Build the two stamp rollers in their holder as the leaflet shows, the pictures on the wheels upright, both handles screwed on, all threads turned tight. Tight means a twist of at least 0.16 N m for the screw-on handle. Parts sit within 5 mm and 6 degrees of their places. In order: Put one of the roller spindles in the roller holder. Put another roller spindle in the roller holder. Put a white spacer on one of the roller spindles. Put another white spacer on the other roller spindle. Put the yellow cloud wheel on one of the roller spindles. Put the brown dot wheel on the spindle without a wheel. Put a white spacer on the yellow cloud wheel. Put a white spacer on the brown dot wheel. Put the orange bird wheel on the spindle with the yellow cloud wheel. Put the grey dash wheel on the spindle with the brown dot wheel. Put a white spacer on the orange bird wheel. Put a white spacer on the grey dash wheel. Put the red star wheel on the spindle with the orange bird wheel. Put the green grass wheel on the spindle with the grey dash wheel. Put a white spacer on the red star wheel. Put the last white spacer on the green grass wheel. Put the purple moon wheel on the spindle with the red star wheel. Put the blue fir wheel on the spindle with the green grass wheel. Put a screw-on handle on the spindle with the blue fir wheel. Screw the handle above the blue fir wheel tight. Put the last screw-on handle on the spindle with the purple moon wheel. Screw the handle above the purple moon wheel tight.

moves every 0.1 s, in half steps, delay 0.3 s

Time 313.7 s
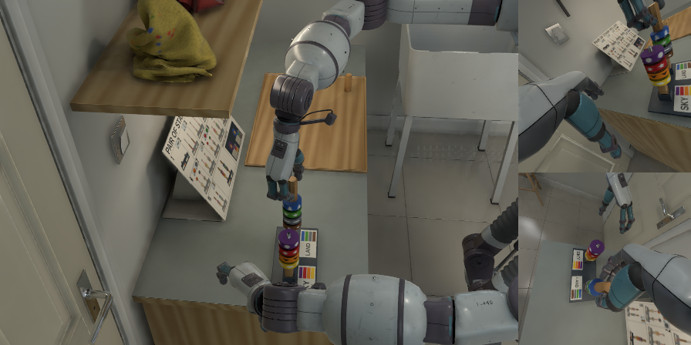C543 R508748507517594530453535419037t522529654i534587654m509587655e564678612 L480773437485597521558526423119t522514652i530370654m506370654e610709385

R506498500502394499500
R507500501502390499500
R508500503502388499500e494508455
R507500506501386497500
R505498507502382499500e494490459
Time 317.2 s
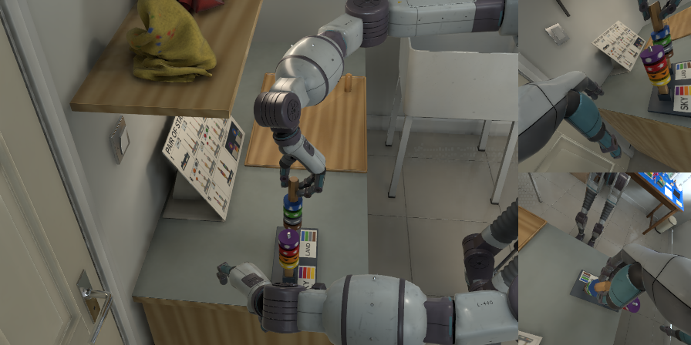C543 R510748507468594511590534472022t521537653i534578654m508581654e562682595 L480773437485597521558526423119t522514652i530370654m506370654e610709385

R489500500499610503500
R492500501499606503500
R490502502500604504500e506476541
R493502503502604504500e504466535
R493500505501602502500e503464529
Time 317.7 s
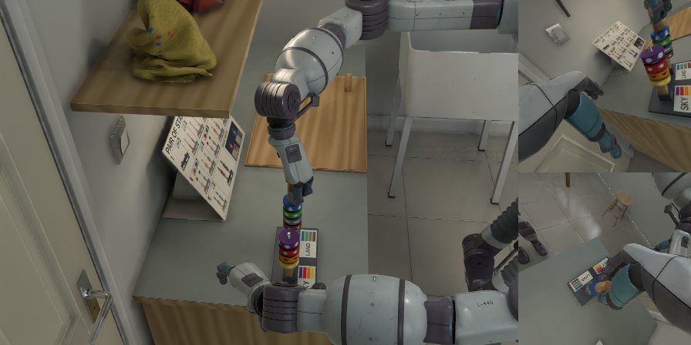C543 R509748506493594534524534409022t521537653i534578654m508581654e562681604 L480773437485597521558526423119t522514652i530370654m506370654e610709385

R494502507501600502500e503468523
R492500508503598501500e504466514
R495502509503598501500e503482507
R497502508502598499500
R499502509502600499500
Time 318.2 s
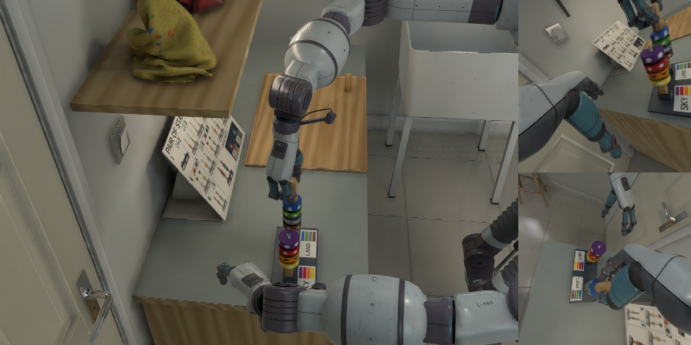C543 R508748507521594527443534425022t521537653i534578654m508581654e563675612 L480773437485597521558526423119t522514652i530370654m506370654e610709385

R499502509502604499500e496480486
R499500509504608498500e495480478
R501502508504610498500t504523492m500486494e494486470
R505500507504612498500e494494466
R508500508504616498500e495500461
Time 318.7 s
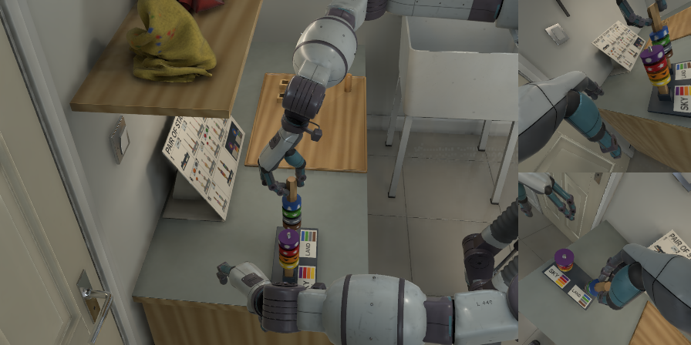C543 R508748507534594500406534497021t521537653i534578654m508580654e564671613 L480773437485597521558526423119t522514652i530370654m506370654e610709385

R507500506501612497500e495506461
R506500504501590497500e494508466
R505500502501566497500
R504500500501548497500
R504500500501540497500
